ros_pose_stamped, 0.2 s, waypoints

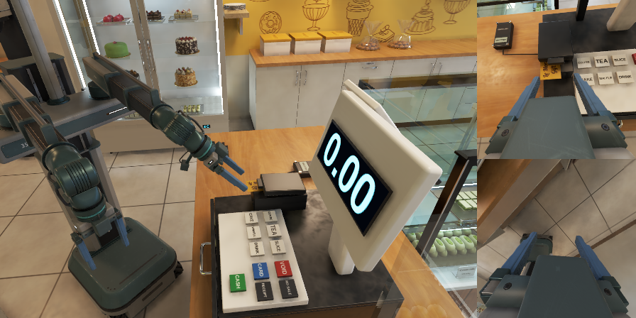R 737 -251 1064, 0 0 -100, 0 -100 0, 80. L 860 126 1125, 47 48 -74, 72 -70 1, 70. Camera 1304 -401 1654, -54 63 -55, 77 64 -3
right_pose: {position: {x: 0.7374, y: -0.2512, z: 1.0638}, orientation: {x: -1.000, y: 0.000, z: 0.001, w: 0.001}}
right_gripper: {position: 0.0800}
left_pose: {position: {x: 0.8604, y: 0.1259, z: 1.1247}, orientation: {x: -0.860, y: -0.363, z: -0.331, w: 0.137}}
left_gripper: {position: 0.0700}

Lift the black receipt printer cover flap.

right_pose: {position: {x: 0.7374, y: -0.2514, z: 1.0638}, orientation: {x: -1.000, y: 0.000, z: 0.000, w: 0.000}}
left_pose: {position: {x: 0.8858, y: 0.1489, z: 1.1109}, orientation: {x: -0.877, y: -0.362, z: -0.294, w: 0.117}}
left_gripper: {position: 0.0560}
